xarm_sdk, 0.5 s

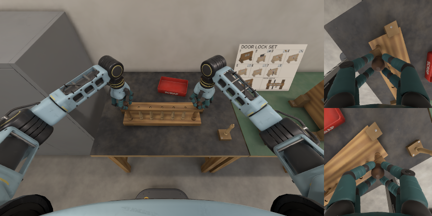R 528 -186 191, -1 0 -100, -59 -80 1, 11, tips 19 -13 130, 19 14 131, -19 11 130, -19 -12 130. L 530 184 190, 0 0 -100, 90 -44 0, 17, tips 19 16 131, 19 -17 131, -19 -17 131, -19 17 131. Base. Head 0 55. Camera 127 0 731, 57 0 -82, 0 -100 0
right.set_servo_cartesian([528.4, -186.5, 190.9, 179.6, 0.5, -36.4])
right.set_gripper_position(83)
right.move_thumb(19.4, -13.2, 130.3)
right.move_index(18.6, 13.9, 130.7)
right.move_middle(-18.6, 11.3, 129.7)
right.move_ring(-18.6, -12.1, 130.0)
left.set_servo_cartesian([529.7, 183.8, 189.7, 179.9, -0.1, 63.9])
left.set_gripper_position(127)
left.move_thumb(18.8, 16.0, 131.2)
left.move_index(18.6, -16.8, 130.9)
left.move_middle(-18.6, -16.7, 131.0)
left.move_ring(-18.6, 16.6, 131.1)
base.move(0.0, 0.0, 0.0)
head.move(-0.1, 55.1)

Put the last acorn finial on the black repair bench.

right.set_servo_cartesian([528.8, -187.2, 190.4, 179.7, 0.2, -26.0])
right.set_gripper_position(23)
right.move_thumb(18.9, -6.6, 131.2)
right.move_index(18.6, 13.1, 130.8)
right.move_middle(-18.6, 6.8, 131.4)
right.move_ring(-18.6, -14.1, 131.0)
left.set_servo_cartesian([530.1, 182.8, 189.4, 180.0, 0.0, 74.4])
left.set_gripper_position(20)
left.move_thumb(18.8, 7.7, 131.3)
left.move_index(18.6, -8.9, 130.9)
left.move_middle(-18.6, -8.8, 131.0)
left.move_ring(-18.6, 8.7, 131.2)
base.move(-0.1, -0.1, 0.0)
head.move(0.0, 54.9)
